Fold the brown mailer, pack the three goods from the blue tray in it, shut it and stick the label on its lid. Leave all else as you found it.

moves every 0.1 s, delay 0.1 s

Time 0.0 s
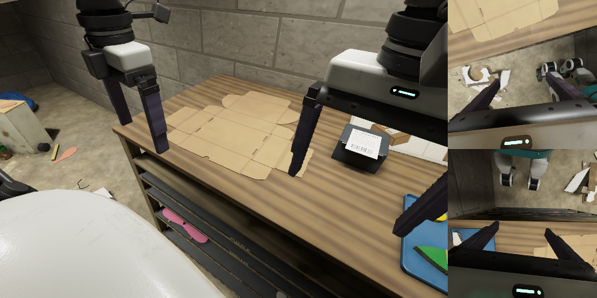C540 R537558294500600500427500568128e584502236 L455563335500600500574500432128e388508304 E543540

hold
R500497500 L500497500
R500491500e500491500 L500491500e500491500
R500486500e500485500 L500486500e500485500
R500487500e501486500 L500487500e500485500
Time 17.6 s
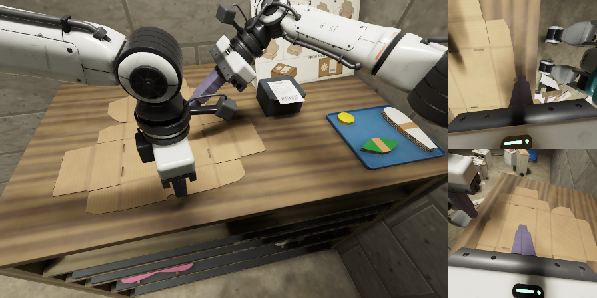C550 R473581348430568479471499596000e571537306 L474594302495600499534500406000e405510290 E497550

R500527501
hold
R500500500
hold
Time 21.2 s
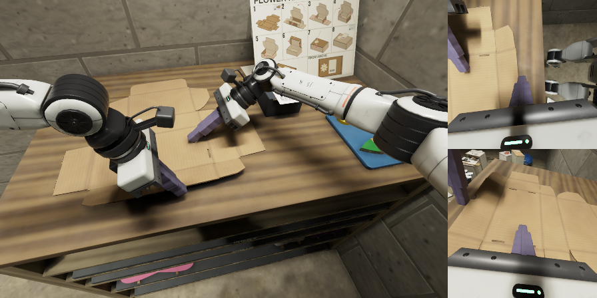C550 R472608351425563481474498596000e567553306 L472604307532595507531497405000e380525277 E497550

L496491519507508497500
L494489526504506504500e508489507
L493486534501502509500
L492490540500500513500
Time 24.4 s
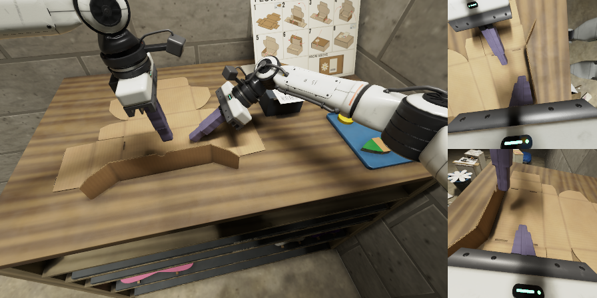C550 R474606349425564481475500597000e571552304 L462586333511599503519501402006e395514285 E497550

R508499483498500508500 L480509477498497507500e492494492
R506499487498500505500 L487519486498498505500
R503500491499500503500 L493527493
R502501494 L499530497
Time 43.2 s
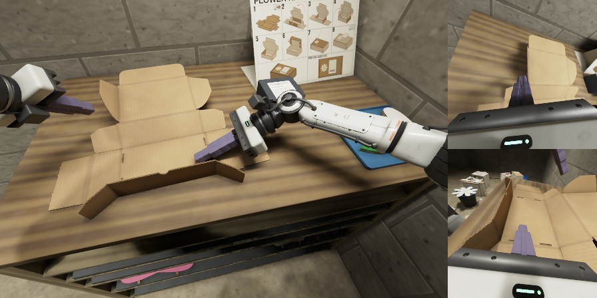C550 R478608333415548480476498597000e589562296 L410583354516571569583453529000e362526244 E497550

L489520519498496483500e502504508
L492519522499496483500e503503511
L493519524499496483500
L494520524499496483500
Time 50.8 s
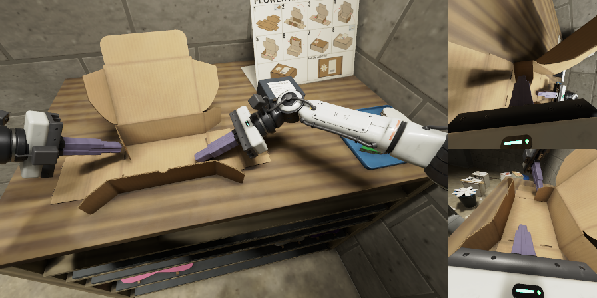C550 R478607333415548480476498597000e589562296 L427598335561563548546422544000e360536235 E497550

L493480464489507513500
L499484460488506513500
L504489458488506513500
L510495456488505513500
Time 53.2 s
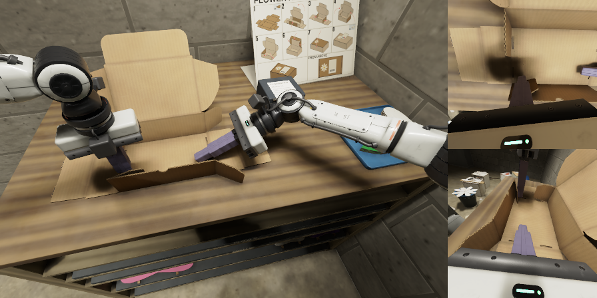C550 R478607333415548480476498597000e589561296 L438604318500600500593500538000e378525274 E497550

L451494498499507500500
L450499498499507500500e481503469
L450503501498507500500e485503473
L450505502497507500500e489504478
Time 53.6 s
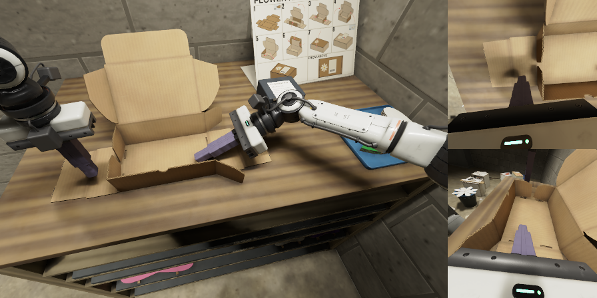C550 R478607333415548480476498597000e589562296 L416600317501600500596499528000e368526260 E497550

Re497499502 L449506503497507500500
L449506504498507500500
L453506503498506500500
L472504502499504501500
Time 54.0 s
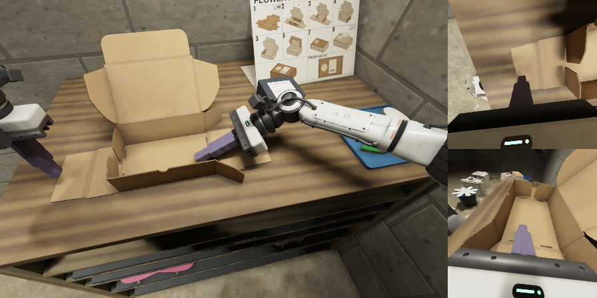C550 R478607333415548480476498597000e589561296 L394602317502600496598498518000e364528251 E497550

L491502502
hold
hold
hold
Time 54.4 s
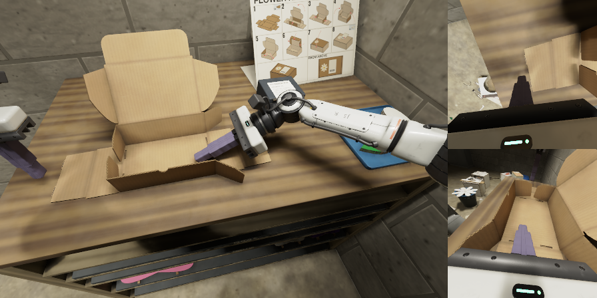C550 R478607333415548480476498597000e589561296 L386603317502600495599499514000e363529250 E497550

hold
L501501502
hold
L501502502
hold
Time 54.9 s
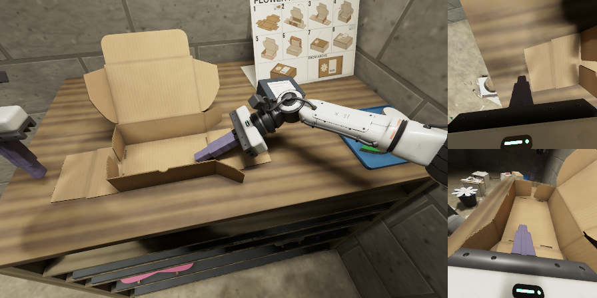C550 R478607333415548480476498597000e589561296 L387603318501600496599499514000e363529250 E497550

hold
hold
L500512503
L500522505
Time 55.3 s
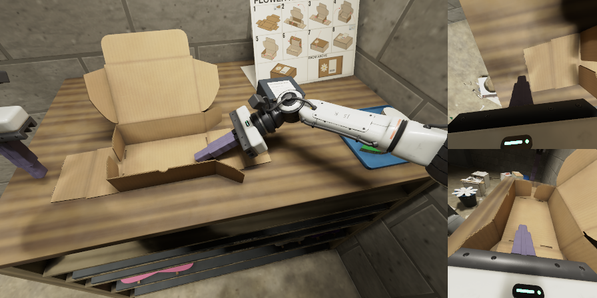C550 R478607333415548480476498597000e589561296 L387603318501600496599499514000e363529250 E497550

L500520504499501500500
L500513503
L504507503
L508503504
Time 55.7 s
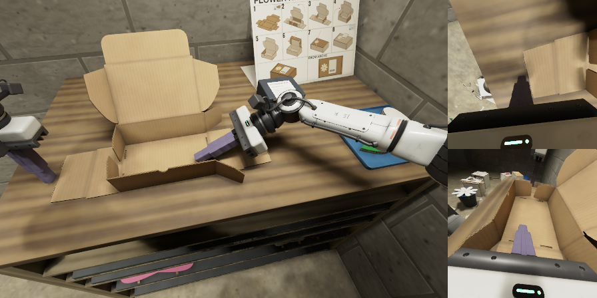C550 R478607333415548480476498597000e589561296 L387610319501600495599500513000e364531252 E497550

L509501504
L509500504501500500500
L509496504507500501500
L509490504515500502500
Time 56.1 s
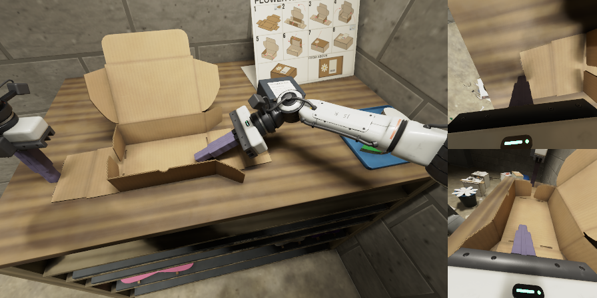C550 R478607333415548480476498597000e589561296 L390610319499600497599501514000e365531253 E497550

R506527497 L510487504518500502500
L512488504518500501500
L513490504517499501500
L514491504516498500500
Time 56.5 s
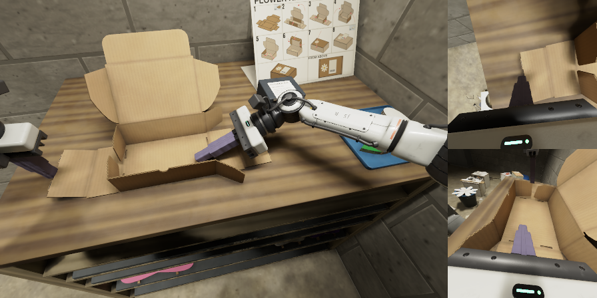C550 R478607333415548480476498597000e589561296 L391605320492597523598504517000e361532241 E497550

L515493504513496497500
L516495503508494494500
L517495500502496489500
L519496498498499484500
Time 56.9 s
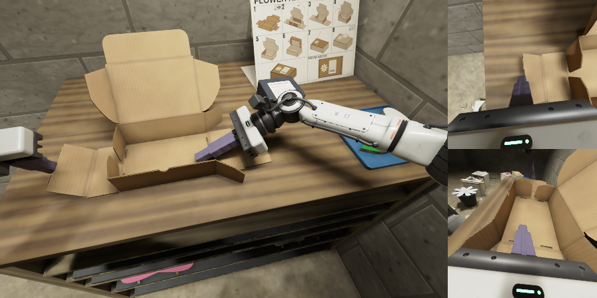C550 R478607333415548480476498597000e589561297 L394600321491591540597498526000e359534233 E497550

L519501497495502482500
R504527497 L517503500495505482500
L516499503494506483500
L518495505494505485500
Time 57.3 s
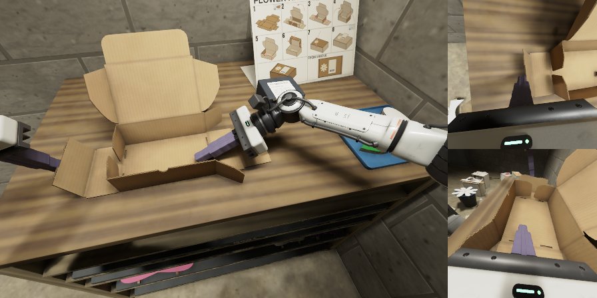C550 R478607333415548480476498597000e589561296 L401598320516593534594475523000e359534229 E497550

L523486507495503493500
L527480508496502502500
L530480509497501509500e509480537
L532483509497500514500e513475544
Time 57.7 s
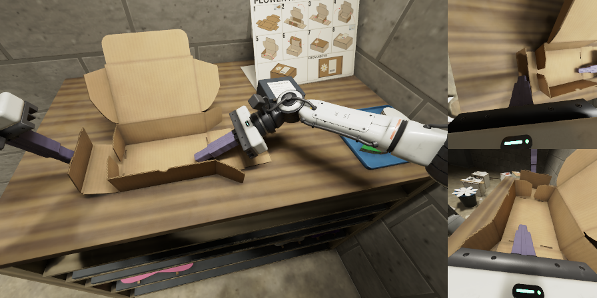C550 R478607333415548480476498597000e589561296 L411591322522594526594472521000e360532237 E497550

L534488509497500515500
L537495510496500514500
L539499510497500511500
L539503509499500508500
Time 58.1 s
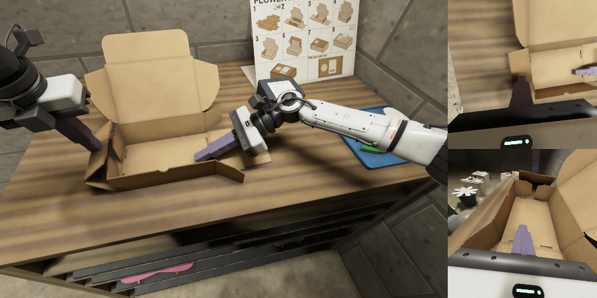C550 R478607333415548480476498597000e589561296 L427586326501598522597494522000e368521259 E497550

L535510505500500505500
L529518501500500503500e521496524
L516528500499500503500
L504534500499500504500
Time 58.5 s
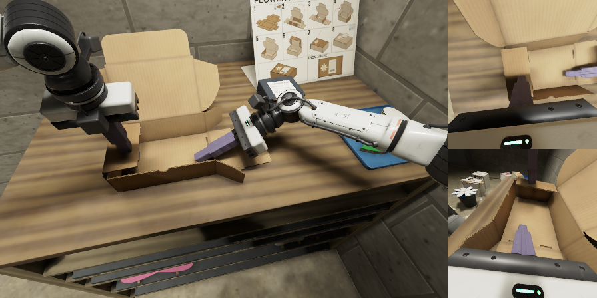C550 R478607333415548480476498597000e589561296 L441591327492597522597503522000e380517275 E497550

L496534499498500504500
L491530499498501504500
L488524499499501503500
L485520499499500503500
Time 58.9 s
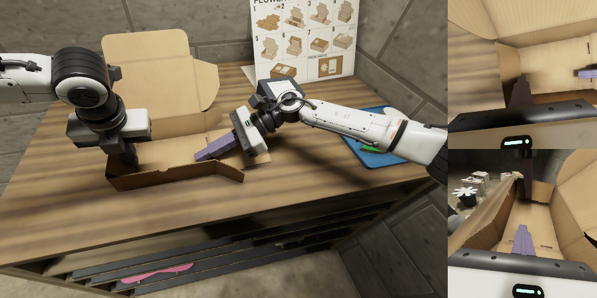C550 R478607333415548480476498597000e589561297 L439603326486597521597510522000e384521280 E497550

L483516498
L484511498
L488510499
L492512500e499501499
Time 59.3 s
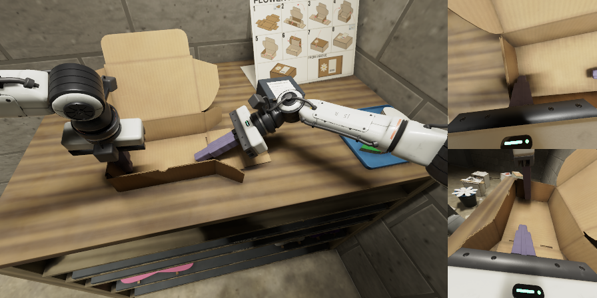C550 R478607333415548480476498597000e589561297 L435607325485597521597511522000e381523278 E497550

L493514500
L494513500
L494511500
hold
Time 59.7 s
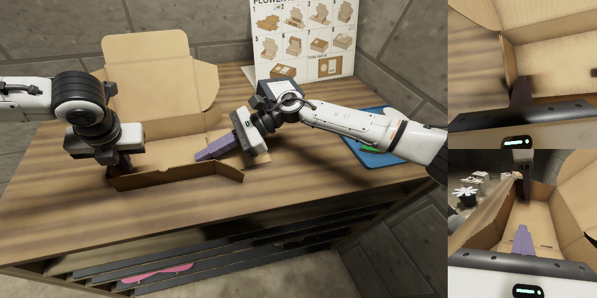C550 R478607333415548480476498597000e589561297 L434609325484597521597511522000e381524278 E497550

L495510501
hold
hold
hold
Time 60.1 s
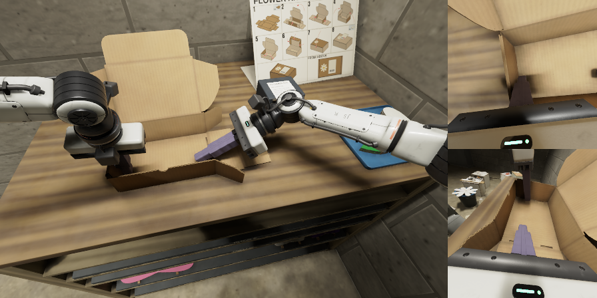C550 R478607333415548480476498597000e589561297 L434609325484596520597512522000e381524278 E497550

hold
R496511509499501494500
R485498518499503495500
R469493515501503497500
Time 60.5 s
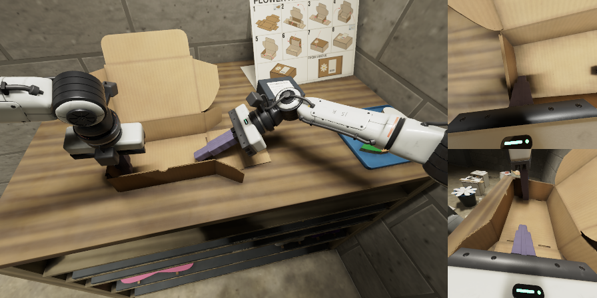C550 R477607335416550480477499597000e588560297 L434609325484597520597512522000e381524277 E497550

R458491507502504499500
R452496500502504500500
R450501497502504501500
R449502497503505501500
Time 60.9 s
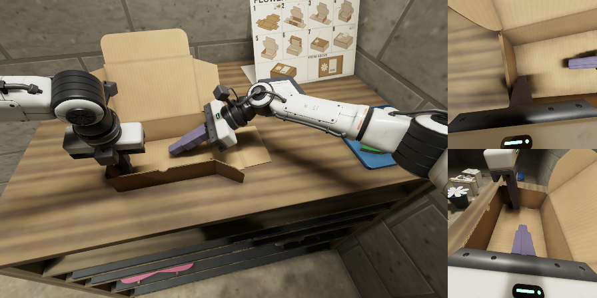C550 R458604337415551486482498598000e576559302 L434609325484597520597511522000e381523277 E497550

R450503497503505501500e467496507
R452502497502504501500
R457503497502504501500
R467503497
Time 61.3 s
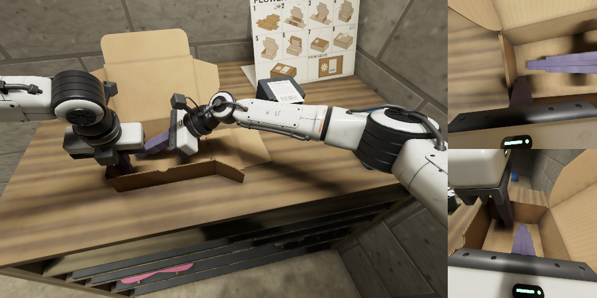C550 R437605335414550492488494599000e561558304 L434609325484597520597511522000e381523277 E497550

R478503498
R489506499500501500500
R494508498
R496508498
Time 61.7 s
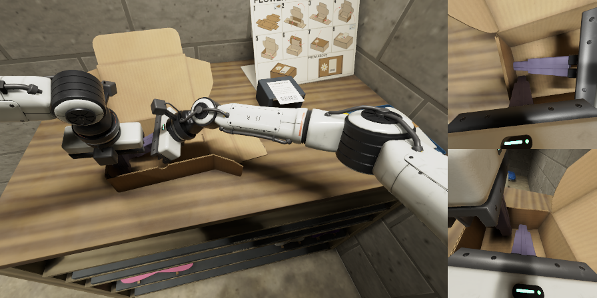C550 R429607334413550495490493599000e553558304 L433609325483597520597512522000e381523277 E497550

R496508498 L499506500
R496509497 L503492502500500498500
L507476505500500496500
L504464508501500494500
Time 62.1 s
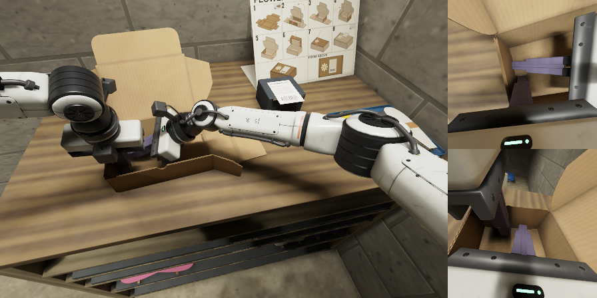C550 R428607334413548495491492599000e553560303 L434606325485597520597510522000e381523277 E497550

L499462508501500494500
L495466507501500494500e491489486
L493473506501500495500e491491486
L487484502
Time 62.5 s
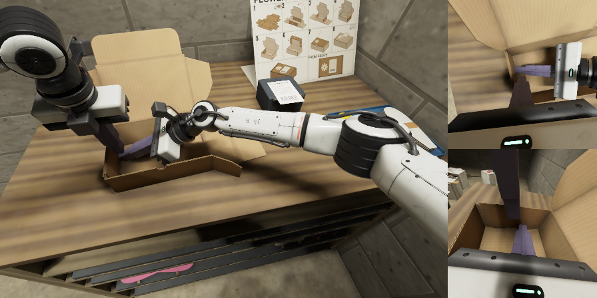C550 R428607334412548495491492599000e553560303 L434590328494597521598501522000e378518272 E497550

L482496498
L488507498
L496515500500500500500
L500516501
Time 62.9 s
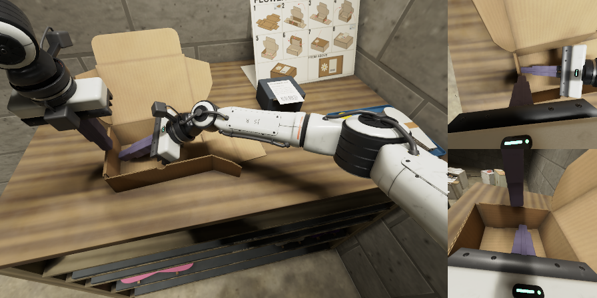C550 R428607334412548495491492599000e553560304 L429589328495598522598500522000e374518266 E497550

L500514501
L500518500
L499522500
L499522500
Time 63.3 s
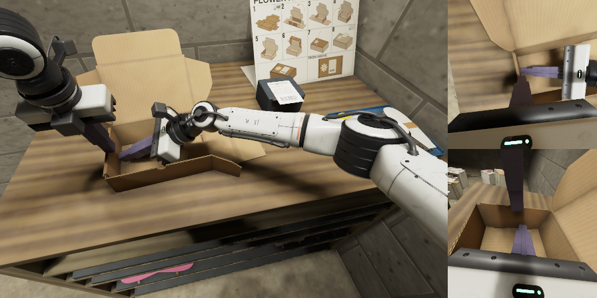C550 R428607334413548496491492599000e552560304 L429591329494597523598500522000e373520268 E497550

hold
hold
hold
hold
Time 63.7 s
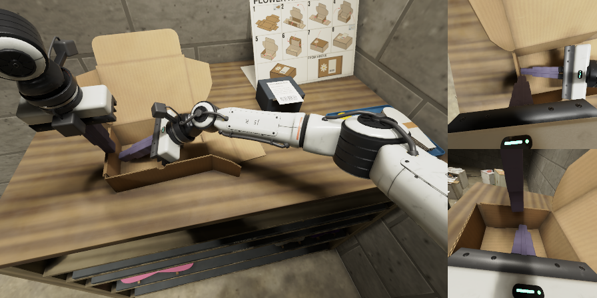C550 R428607334413548496491492599000e552560304 L429592329494597523598501522000e373520268 E497550

hold
hold
L499522500
R497509499 L499524500
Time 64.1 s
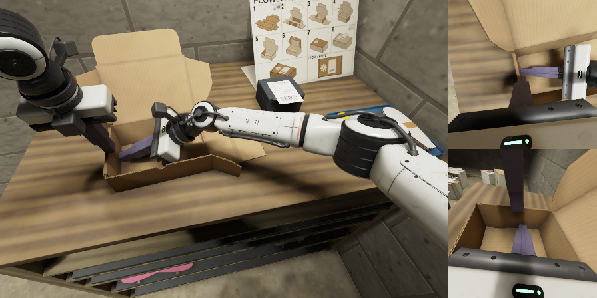C550 R428607334412548496491492599000e552560304 L429592329494597523598501522000e373520268 E497550

L499525500
R496509499 L499526500
hold
L499526500
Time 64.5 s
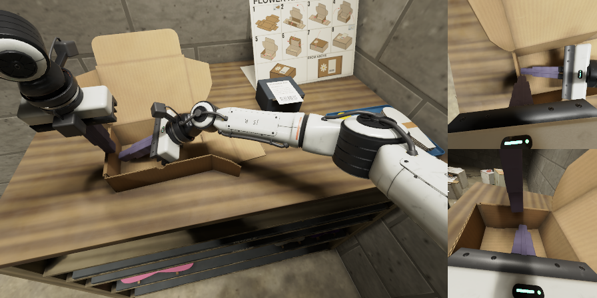C550 R428607335413548496491492599000e552560304 L429592329494597523598501522000e373520268 E497550

hold
R496509498
hold
hold
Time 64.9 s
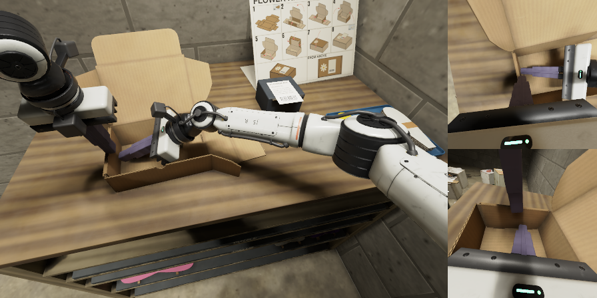C550 R428607335413548496491492599000e552560304 L429592329494597523598501522000e373520268 E497550

hold
R494508497 L498520500
R493507497 L498515499
R491507496 L499514499
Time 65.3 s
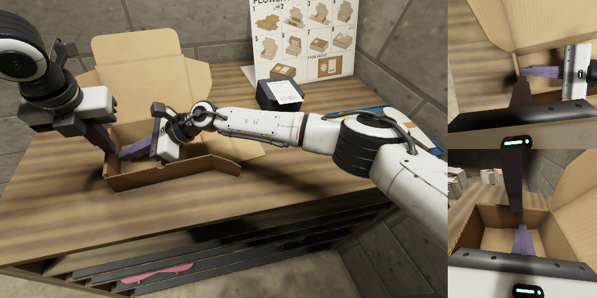C550 R428607335413548496491492599000e552560304 L429592329494597523598501522000e373520268 E497550

R490507494
L499517500
L499519500
L499522500
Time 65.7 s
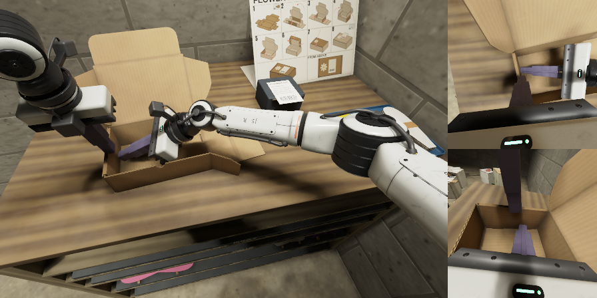C550 R427607335413549496491492599000e551559304 L429592329494597523597501522000e373520268 E497550

L499524500
L499525500
hold
hold
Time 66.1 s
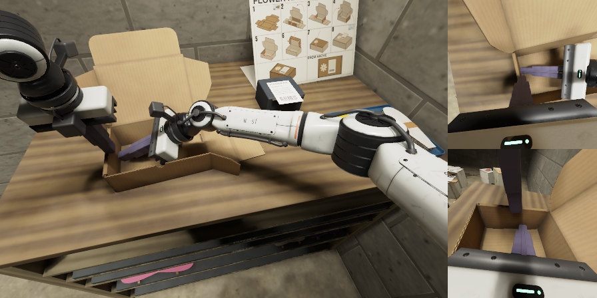C550 R427607335413549497491492599000e551559304 L428592329494597523598501522000e373521268 E497550

hold
hold
hold
hold
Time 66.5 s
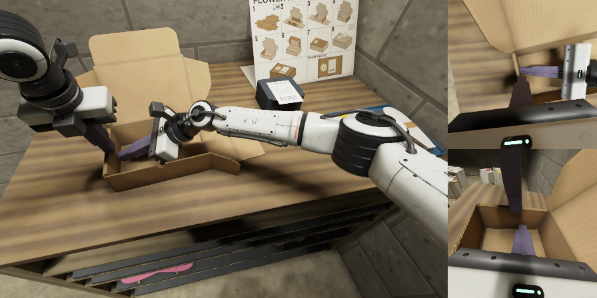C550 R427607335413549497491492599000e551559304 L428592329493597523598501522000e373521268 E497550

hold
hold
hold
hold
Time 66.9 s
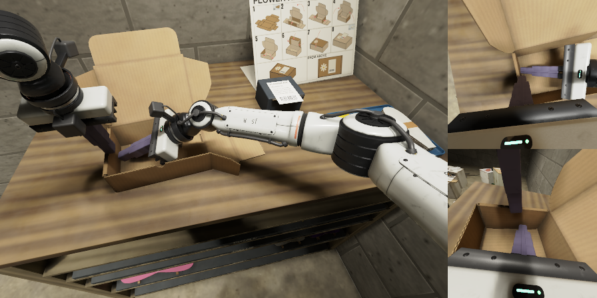C550 R427607335413549497491492599000e551559304 L428592329493597523598501522000e373521268 E497550

hold
hold
R492507495
R494507496
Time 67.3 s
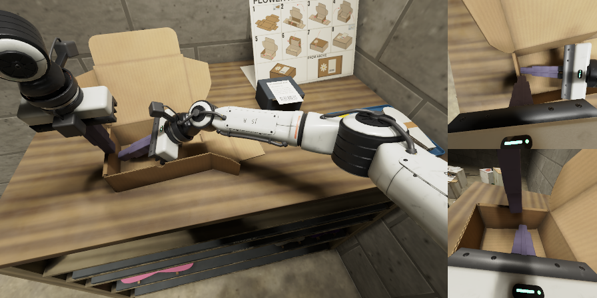C550 R427607335413549496491492599000e551559304 L428592329493597523598501522000e373521268 E497550

R495507498
R497507499 L499523500e499504500
L499516500e499501499
L498507500
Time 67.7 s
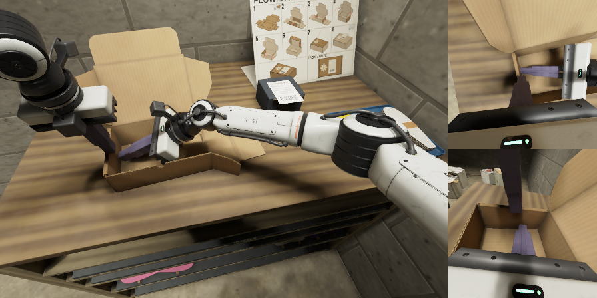C550 R428607335413549496491492599000e551560304 L429592329494597523598501522000e374520268 E497550

L498498499
L498491500
L499491500
hold
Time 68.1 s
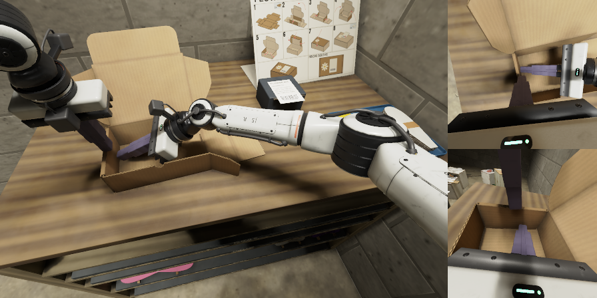C550 R427607334413549495490493599000e552559304 L429589328495598522598500522000e374519266 E497550

hold
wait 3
L499501499
hold
L499501500
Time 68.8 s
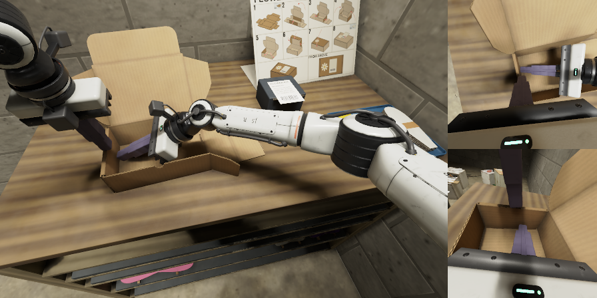C550 R427607334413549495490493599000e551560303 L429588327495597522598500522000e373518266 E497550

L499501500
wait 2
L500504501500497500500
L501507501500493500500
R499507498 L501511501
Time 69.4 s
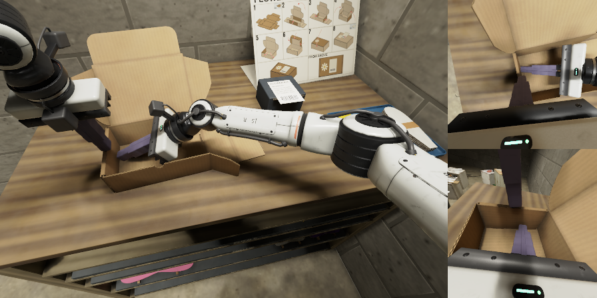C550 R427607334413548495490492599000e551560304 L428589327495597522597500524000e373519266 E497550

L500514500500498500500
R498507498 L500516500
R497507498 L500521500
L499522499
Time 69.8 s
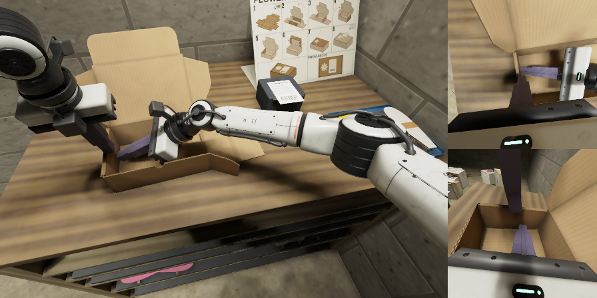C550 R427607335413549495491492599000e551560304 L429591328493597523596500529000e374520268 E497550

hold
L497516500499500499500
hold
R501505498 L500498500
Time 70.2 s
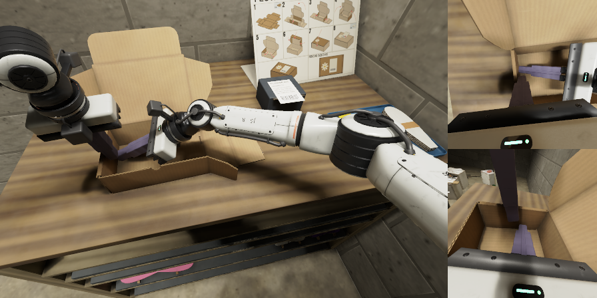C550 R426607334413548495490493599000e551560303 L429597327493597521596500529000e374521268 E497550

R509490498500498496500 L503482501500502499500e502489499
R521472498500498493500 L508464502500503499500
R532463499499501493500 L509467500500498497500
R538469499496504494500 L505481498500491494500
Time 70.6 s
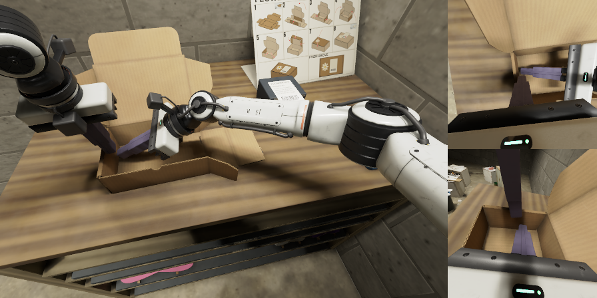C550 R431601333415553494488493599000e555552305 L431589328495597522596499526000e375518267 E497550

R538477501493507496500 L502492498500486492500
R536483503491509497500 L502496497500485492500
R534488505489510498500 L502497497501485492500
R532491506487511498500 L502497497501485491500
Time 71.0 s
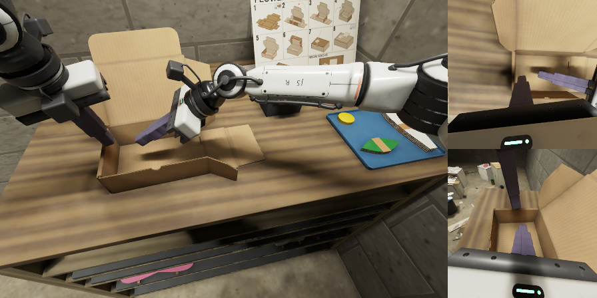C550 R447590334419558498499502600000e570538306 L432583327501598522589489543000e373517265 E497550

R531493506487512498500e524483494 L502497497500485491500e497503494
R530492507487513498500 L501496497500485491500
R531492507487513499500 L501496497501485491500
R531493507488512499500 L502496497501485491500
